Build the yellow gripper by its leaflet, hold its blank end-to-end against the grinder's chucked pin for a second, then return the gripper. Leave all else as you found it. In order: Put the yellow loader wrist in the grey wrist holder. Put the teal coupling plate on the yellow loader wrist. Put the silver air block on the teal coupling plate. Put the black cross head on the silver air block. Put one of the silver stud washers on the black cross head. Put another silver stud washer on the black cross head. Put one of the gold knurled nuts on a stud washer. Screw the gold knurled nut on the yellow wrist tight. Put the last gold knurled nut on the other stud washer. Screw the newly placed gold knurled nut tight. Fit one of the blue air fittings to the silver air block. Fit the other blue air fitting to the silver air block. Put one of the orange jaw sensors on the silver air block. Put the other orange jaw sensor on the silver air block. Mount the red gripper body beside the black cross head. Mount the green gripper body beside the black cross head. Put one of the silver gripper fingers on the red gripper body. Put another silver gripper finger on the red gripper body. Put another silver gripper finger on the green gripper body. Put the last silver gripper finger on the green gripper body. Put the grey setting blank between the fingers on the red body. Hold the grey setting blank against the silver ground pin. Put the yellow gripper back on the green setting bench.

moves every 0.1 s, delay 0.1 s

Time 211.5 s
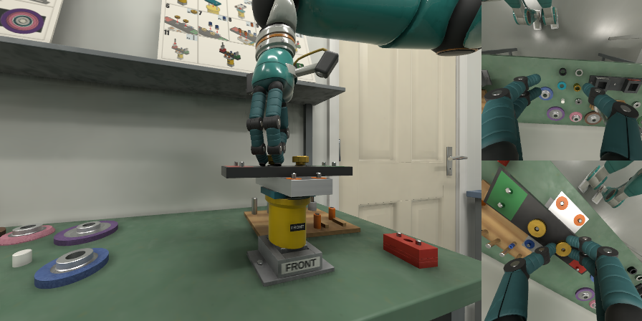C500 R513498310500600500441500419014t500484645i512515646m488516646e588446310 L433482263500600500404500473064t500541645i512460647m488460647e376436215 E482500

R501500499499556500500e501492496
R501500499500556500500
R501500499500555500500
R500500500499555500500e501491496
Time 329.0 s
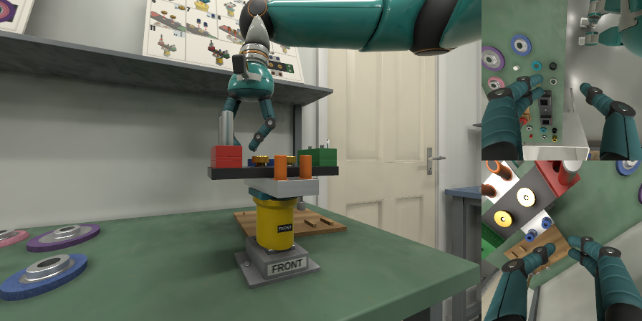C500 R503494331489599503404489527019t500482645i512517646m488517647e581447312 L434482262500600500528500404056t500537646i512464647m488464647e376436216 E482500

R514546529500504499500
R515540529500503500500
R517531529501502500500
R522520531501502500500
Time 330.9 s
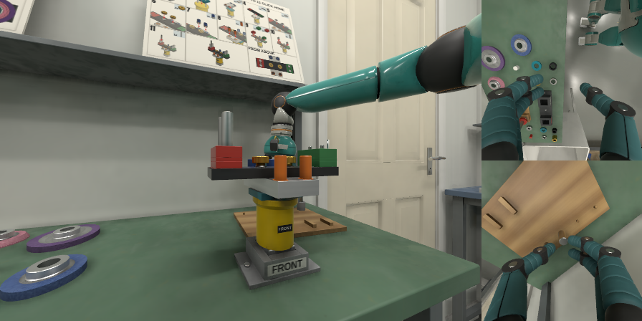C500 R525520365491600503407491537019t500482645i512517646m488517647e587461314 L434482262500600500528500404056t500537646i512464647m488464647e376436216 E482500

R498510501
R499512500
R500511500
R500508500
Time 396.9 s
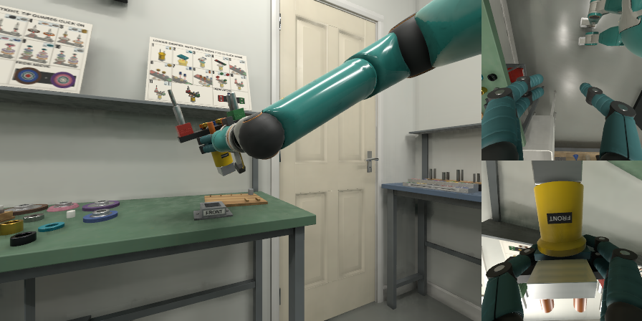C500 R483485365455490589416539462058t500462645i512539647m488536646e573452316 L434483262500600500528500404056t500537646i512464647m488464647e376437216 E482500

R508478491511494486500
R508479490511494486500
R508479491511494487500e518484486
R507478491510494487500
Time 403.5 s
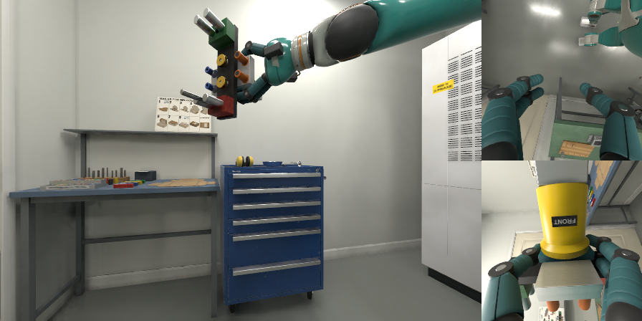C500 R497450348418501557500600499058t500466645i512542647m488540647e613440287 L434482262500600500528500404056t500537646i512464647m488464647e375437216 E482500

B502494466
B503492455
B503491445
B503490437
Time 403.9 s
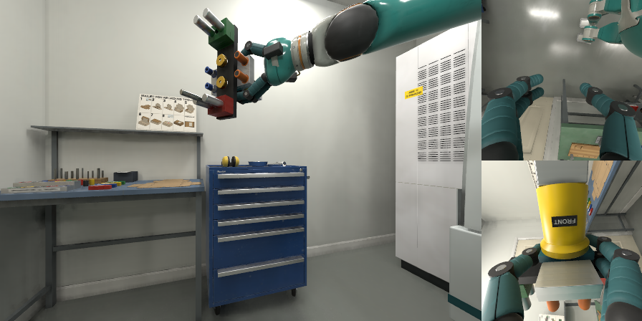C500 R497450348418501557501600499058t500466645i512542647m488540647e613439287 L434483262500600500528500404056t500537646i512464647m488464647e376437216 E482500

B503489430
B503488425
B503488423
B503488423
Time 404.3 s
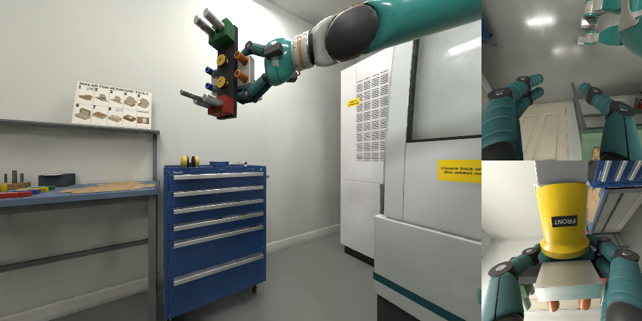C500 R497450348418501557500600499058t500466645i512542647m488540647e613440287 L434483262500600500528500404056t500537646i512464647m488464647e376437216 E482500

B503488424
B503489426
B503489432
B503490439
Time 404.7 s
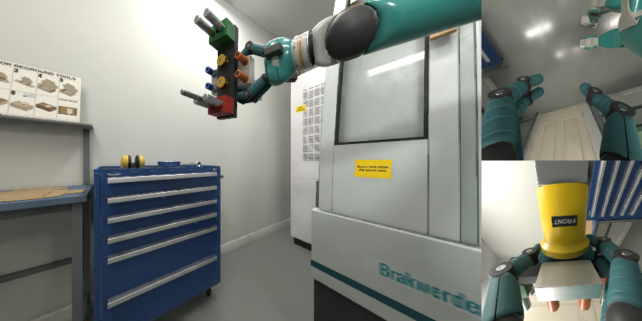C500 R497450348418501557500600499058t500466645i512542647m488540647e613440287 L434482262500600500528500404056t500537646i512464647m488464647e375437216 E482500

B502492448
B502494458
B501495469
B501497481
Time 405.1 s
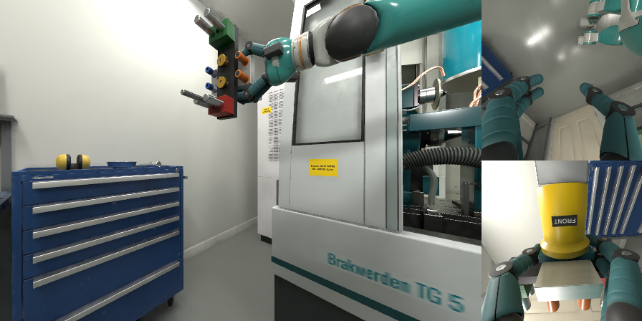C500 R497450348418501557500600499058t500466645i512542647m488540647e613440287 L434482262500600500528500404056t500537646i512464647m488464647e375437216 E482500

B500499492
B500499493
B501497483
B502495470
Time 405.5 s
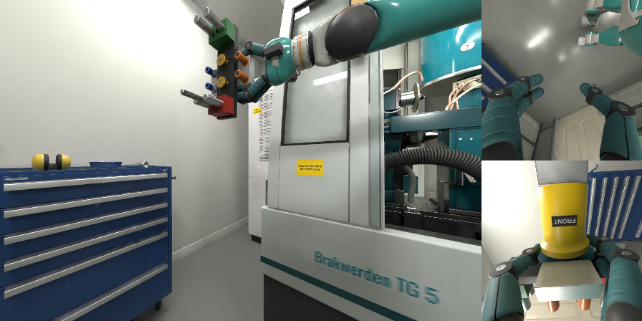C500 R496450348418501557501600499058t500466645i512542647m488540647e614439287 L434483262500600500528500404056t500537646i512464647m488464647e376437218 E482500

B502494458
B502492448
B503490439
B503489432
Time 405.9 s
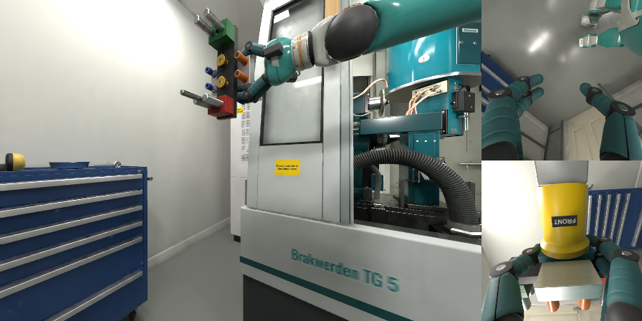C500 R497450348418501557500600499058t500466645i512542647m488540647e613440287 L434483262500600500528500404056t500537646i512464647m488464647e376437216 E482500

B503489427
B503488423
B503488422
B503488423
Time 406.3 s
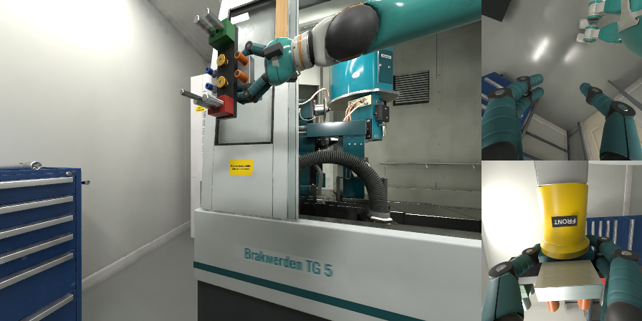C500 R497450348418501557500600499058t500466645i512542647m488540647e613440287 L434483262500600500528500404056t500537646i512464647m488464647e376437216 E482500

B503489425
B503489429
B502490436
B502491444
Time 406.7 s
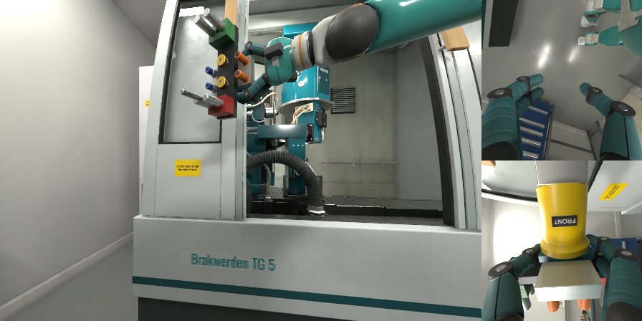C500 R497450348418501557500600499058t500466645i512542647m488540647e616440285 L434482262500600500528500404056t500537646i512464647m488464647e376437219 E482500

B502493453
Rt500524494i500467492m500467491 B502495463
B501496475
B501498487
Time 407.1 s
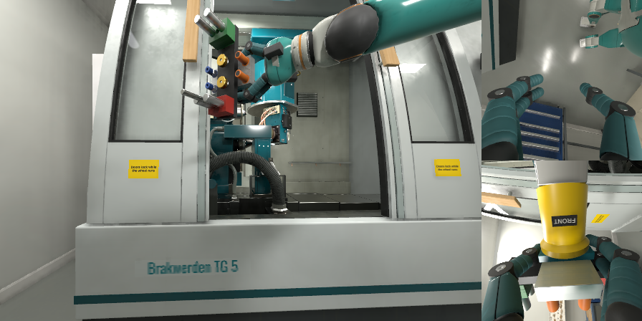C500 R497450348418501557500600499058t500466645i512542647m488540647e613440287 L434482262500600500528500404056t500537646i512464647m488464647e375437216 E482500

hold
hold
hold
hold
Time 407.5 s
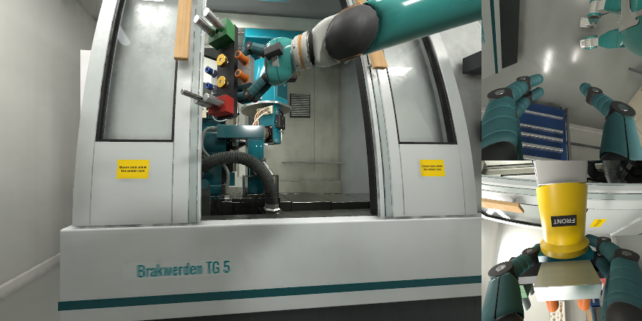C500 R497450348418501557501600499058t500465645i512542647m488539646e613440287 L434482262500600500528500404056t500537646i512464647m488464647e376437216 E482500

hold
hold
hold
hold
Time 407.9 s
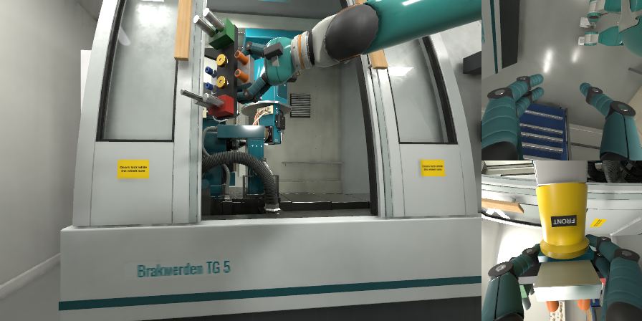C500 R497450348418501557501600499058t500465645i512542647m488539646e613439287 L434482262500600500528500404056t500537646i512464647m488464647e375437216 E482500

B501500500
B508496500
B521490500
B534484500
B545479501
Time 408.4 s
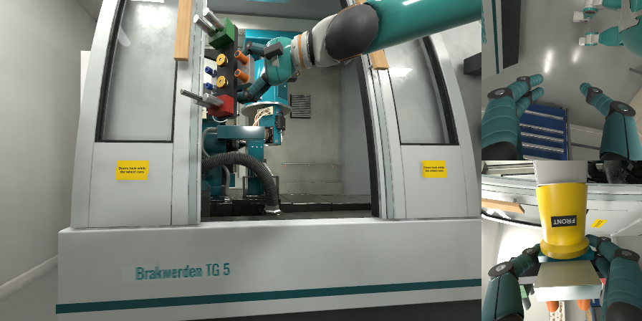C500 R497449347418500557501600500058t500465645i512542647m488539646e614440291 L434482262500600501528501404056t500537646i512464647m488464647e376437220 E482500

B552476501
B554475500
B551477500
B545479500
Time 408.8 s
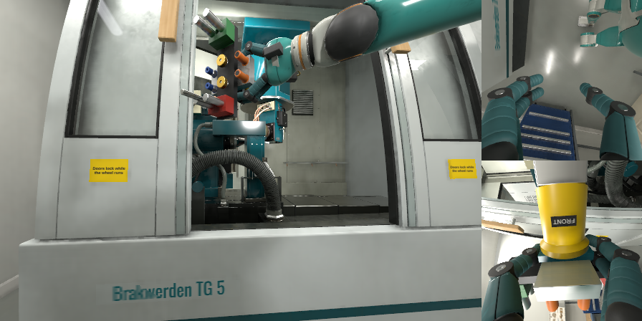C500 R497450348418501557500600499058t500465645i512542647m488539646e613439287 L434482262500600500528500404056t500537646i512464647m488464647e375437216 E482500

B535484500
B522489500
B509495500
B508496500
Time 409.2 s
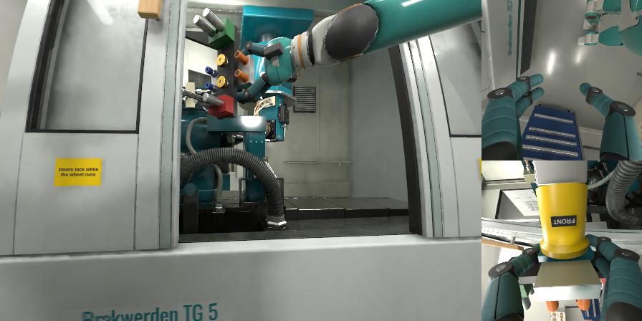C500 R497450348418501557500600499058t500465645i512542647m488539646e613439286 L434482262500600500528500404056t500537646i512464647m488464647e375437215 E482500

B518492500
B532486501
B544480500
B551476500
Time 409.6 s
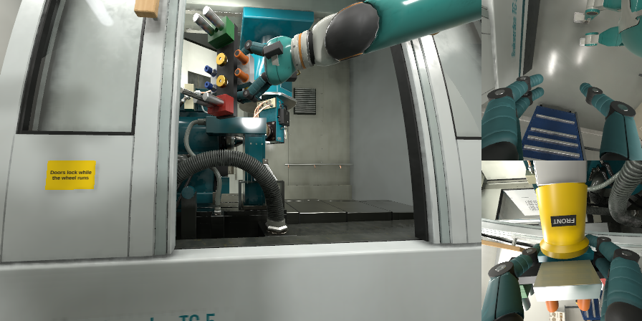C500 R496449347418501557501600500058t500465645i512542647m488539646e614440288 L434482262500600501528501404056t500537646i512464647m488464647e376437217 E482500

B554474500
R500496497 B551475500
B545479500
B535484500
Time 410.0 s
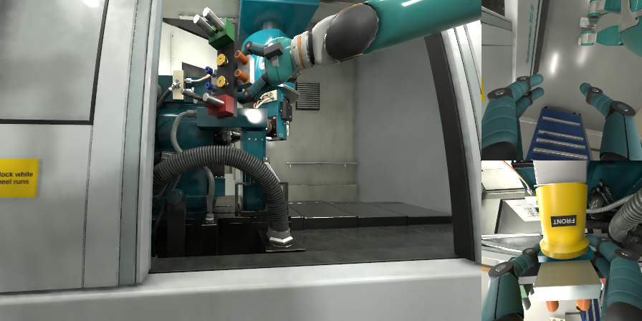C500 R497450348418501557500600499058t500465645i512542647m488539646e613439287 L434482262500600500528500404056t500537646i512464647m488464647e375437216 E482500

B523490500
B509496500
hold
hold
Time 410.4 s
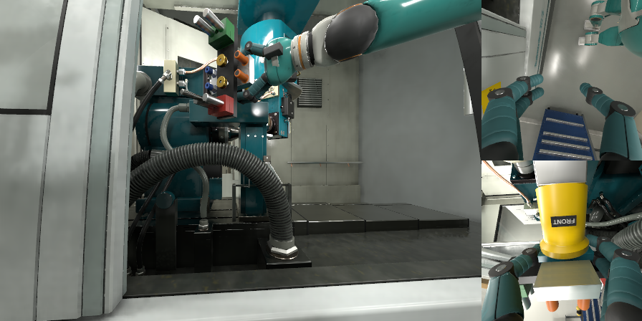C500 R497450348418501557500600499058t500465645i512542647m488539646e613439286 L434482262500600500528500404056t500537646i512464647m488464647e375437215 E482500

hold
hold
hold
hold
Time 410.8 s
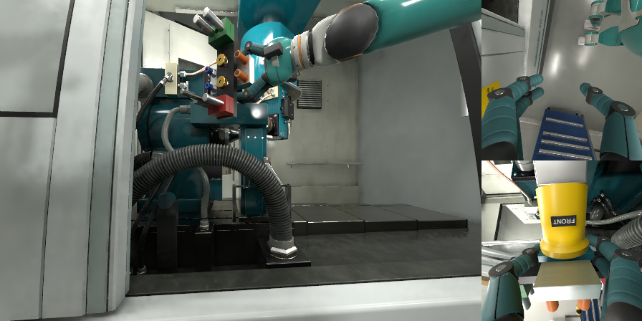C500 R497450348418501557501600499058t500465645i512542647m488539646e613439287 L434483262500600500528500404056t500537646i512464647m488464647e375437216 E482500

hold
hold
hold
R505497502500501501500
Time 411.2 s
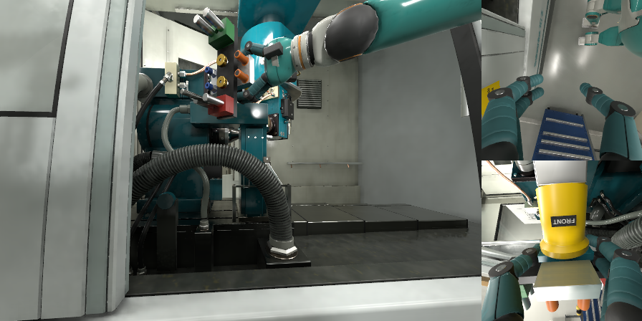C500 R497450348418501557501600499058t500465645i512542647m488539646e613440287 L434482262500600500528500404056t500537646i512464647m488464647e375437216 E482500

R511497504501503501500
R521497509501506502500
R529496513502508503500
R538495519503510504500
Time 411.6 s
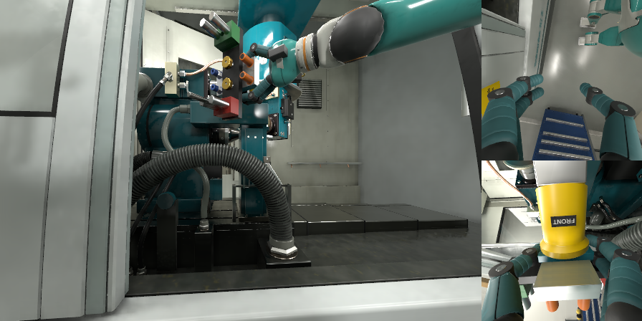C500 R501450350420499561499600501058t500465645i512542647m488539646e616441286 L434483262500600500528500404056t500537646i512464647m488464647e376437216 E482500

R542496521504511504500
R546496522504513504500
R545496522504513504500
R545495522505512504500
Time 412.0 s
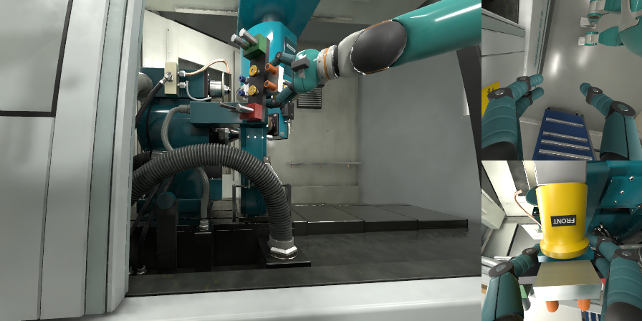C500 R522449361434491574495600508058t500465645i512542647m488539646e624449278 L434482262500600500528500404056t500537646i512464647m488464647e375437216 E482500

R544496522504512504500
R544495522504513504500
R543495522504513504500
R539495520504511504500
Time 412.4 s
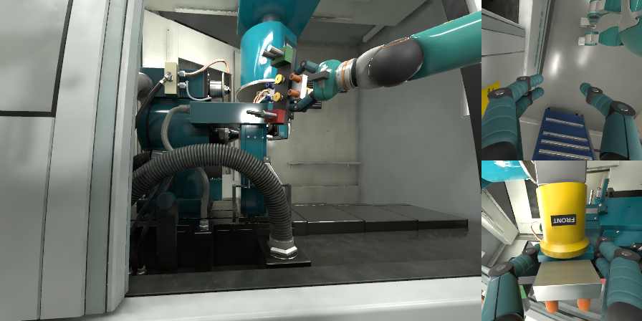C500 R539448370447483583492599515058t500465645i512542647m488539646e627452274 L434482262500600500528500404056t500537646i512464647m488464647e375437216 E482500

R532496516503509503500
R523496510502506502500
R513496506501504502500
R505495502
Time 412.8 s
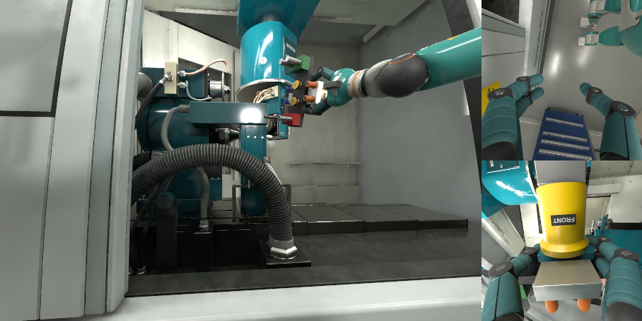C500 R554448378460477589491597521058t500465645i512542647m488539646e629454272 L434482262500600500528500404056t500537646i512464647m488464647e375437216 E482500

hold
R499496499501500501500
hold
hold
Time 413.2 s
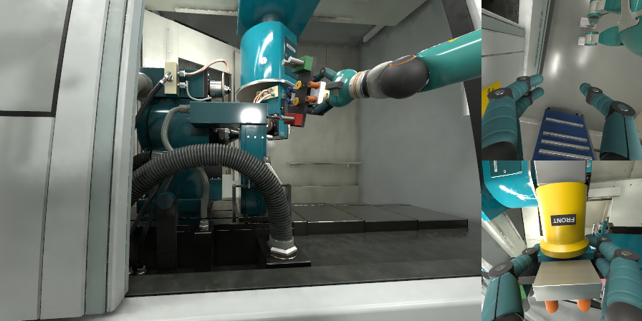C500 R555448378461476589490597522058t500465645i512542647m488539646e629454272 L434482262500600500528500404056t500537646i512464647m488464647e375437216 E482500

hold
hold
hold
hold
R499495498
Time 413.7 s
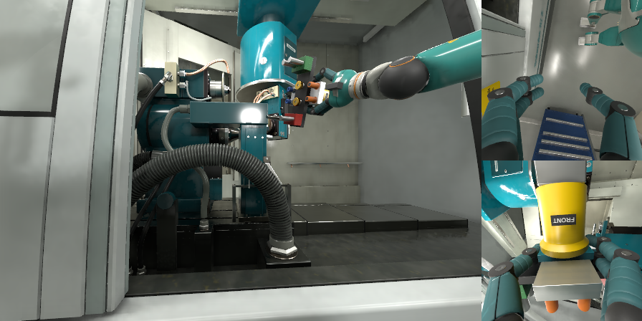C500 R555448378461476589491597522058t500465645i512542647m488539646e629454272 L434482262500600500528500404056t500537646i512464647m488464647e375437216 E482500

hold
hold
R500496499
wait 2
R503497502499502501500
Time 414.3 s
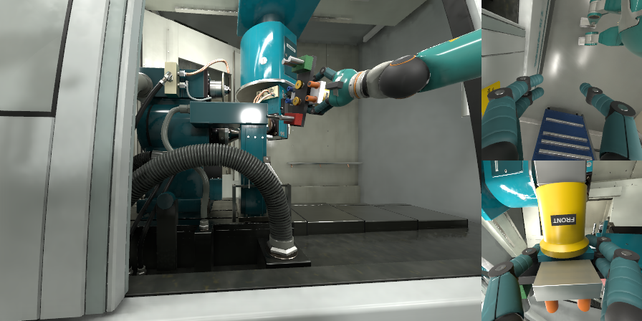C500 R555447378461476589491597522058t500465645i512542647m488539646e629454272 L434482262500600500528500404056t500537646i512464647m488464647e375437216 E482500

R509497506499504501500
R518498513497507500500
R527500519496510500500
R534501525495514500500
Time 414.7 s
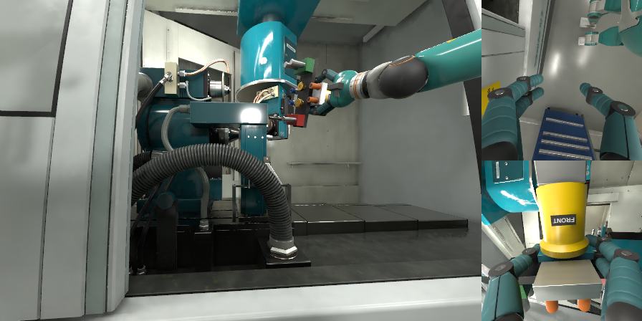C500 R560448381467478592492598520058t500465645i512542647m488539646e629454272 L434482262500600500528500404056t500537646i512464647m488464647e375437216 E482500

R538502530494516500500
R535504535493517499500
R528507539493516499500
R519510543496510500500e478488529
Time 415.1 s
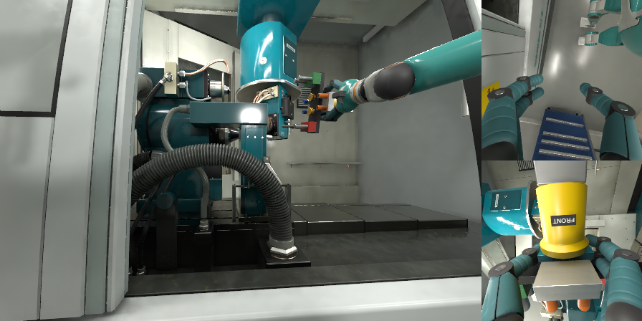C500 R576451395488487598497599512058t500465645i512542647m488539646e626452277 L434482262500600500528500404056t500537646i512464647m488464647e375437216 E482500

R513513547e474490532
R506515549
R500517548
R496515544
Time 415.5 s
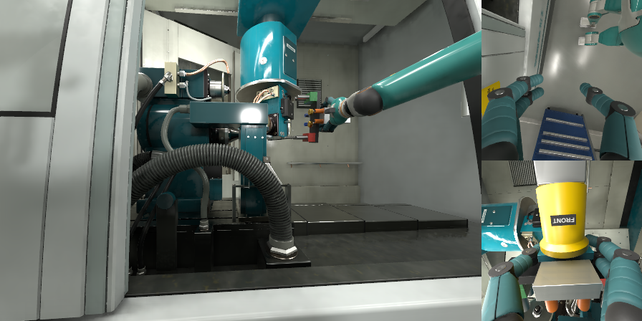C500 R583458415497491600499600509058t500465645i512542647m488539646e615449290 L434483262500600500528500404056t500537646i512464647m488464647e375437216 E482500

R496512538
R498507526
R499502515
R500498506
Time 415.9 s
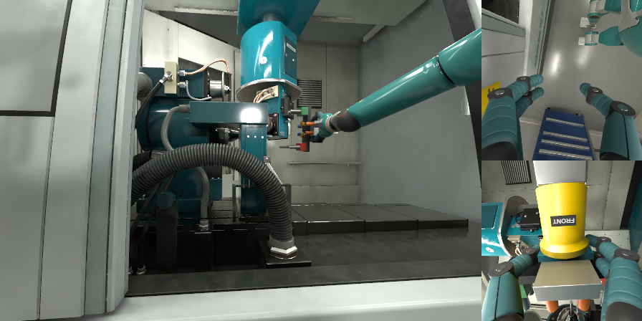C500 R581466433496491600499600509058t500465645i512542647m488539646e602454304 L434482262500600500528500404056t500537646i512464647m488464647e375437216 E482500

hold
hold
hold
hold
hold
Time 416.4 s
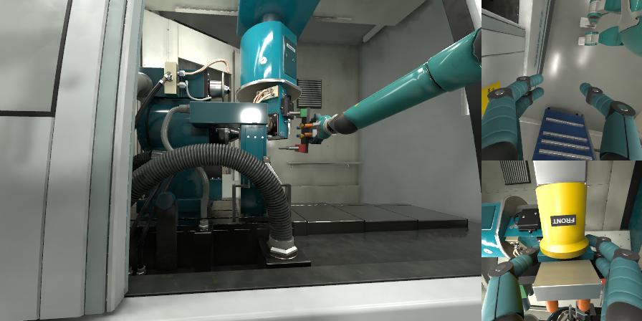C500 R581466434497491600499600509058t500465645i512542647m488539646e601455305 L434482262500600500528500404056t500537646i512464647m488464647e375437216 E482500

hold
hold
hold
R500495498
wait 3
R497493500
R495489503
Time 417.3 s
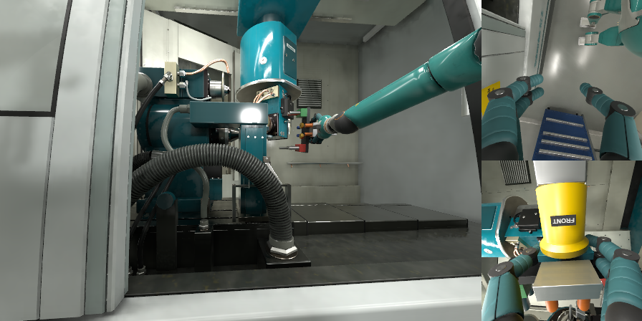C500 R582466434497491600499600509058t500465645i512542647m488539646e601455305 L434482262500600500528500404056t500537646i512464647m488464647e375437216 E482500

R492483506
R490478510
R486473513500499501500
R484470514
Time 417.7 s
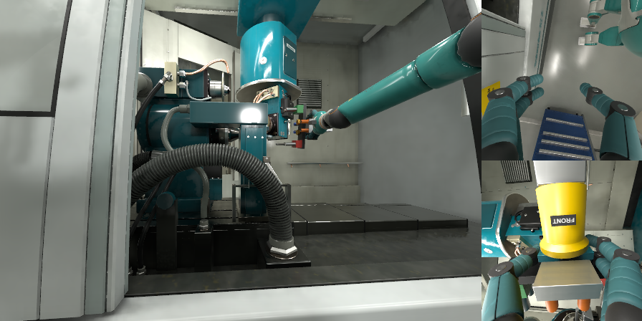C500 R578460438496491600499600509058t500465645i512542647m488539646e597454307 L434482262500600500528500404056t500537646i512464647m488464647e375437216 E482500

R483471513
R482474511
R484480507
R485485503
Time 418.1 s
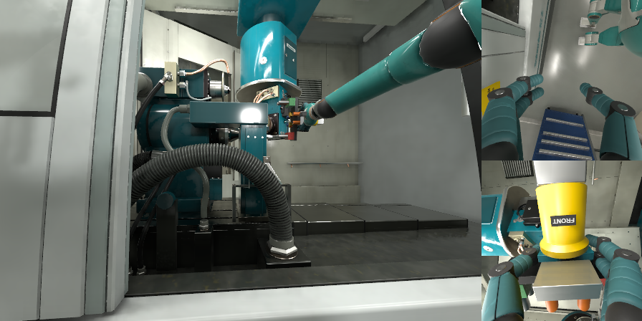C500 R571450444496491600499600508058t500465645i512542647m488539646e587451311 L434482262500600500528500404056t500537646i512464647m488464647e375437216 E482500

R486490501
R484492499
R484494498
R485494498e491495501
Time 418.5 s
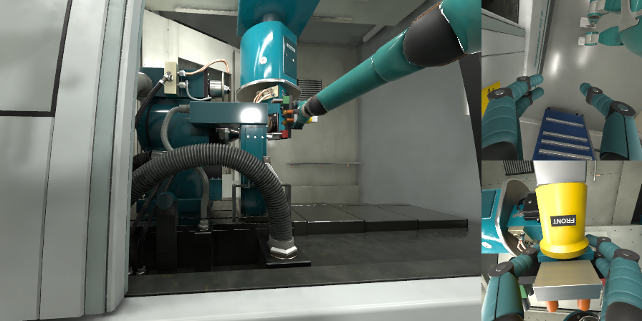C500 R564448445496491600499600508058t500465645i512542647m488539646e581450313 L434482262500600500528500404056t500537646i512464647m488464647e375437216 E482500

R487495498e491494500
R490495497e495495499
Re497496500
R498497498
